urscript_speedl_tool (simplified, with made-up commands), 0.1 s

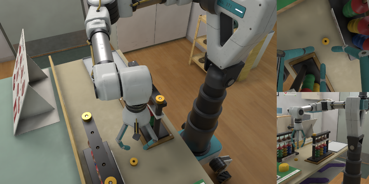R -6 639 378, 0 100 0, -88 0 48, 51, tips 0 -32 200, 28 16 199, -28 16 200. Base. Camera 765, 0 71 70, 100 0 0

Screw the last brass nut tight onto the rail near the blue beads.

speedl(in_tool([0.033, 0.008, 0.095, -0.04, 0.01, -0.72]), a=5)
rq_move(180)
set_thumb([0.000, 0.000, 0.000])
set_index([0.000, 0.000, 0.000])
set_middle([0.000, 0.000, 0.000])
set_base([0.000, 0.000, 0.00])
